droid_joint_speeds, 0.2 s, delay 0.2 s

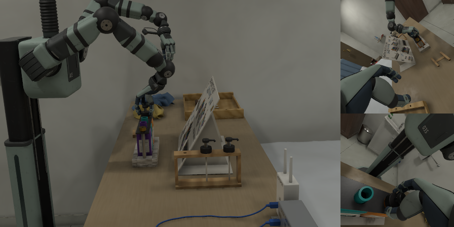R joints 124 1 23 88 -11 -67 -129, 421 -47 155, 0 0 -100, -92 40 0, 35, tips 13 15 104, 20 63 106, 5 63 106, -8 34 55. L joints 166 46 -4 94 10 -56 -90, 468 363 310, 0 -1 -100, -50 87 -1, 41, tips 13 -12 104, 19 -66 106, 5 -66 106, -8 -34 56. Torso joints 751. Base. Camera 726 -1743 603, -12 96 -26, 99 11 -5

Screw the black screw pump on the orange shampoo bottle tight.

[0.00, 0.00, 0.00, 0.00, 0.00, 0.00, 0.00, 0.82, 0.007, 0.063, -0.019, -0.006, -0.024, -0.009, 0.000, -0.023, -0.012, 0.000, 0.000, -0.010, 0.00, 0.00, 0.00, 0.00, 0.00, 0.00, 0.00, 0.48, 0.000, 0.000, 0.000, 0.000, 0.000, 0.000, 0.000, 0.000, 0.000, 0.000, 0.000, 0.000, 0.000, 0.000, 0.000, 0.00]
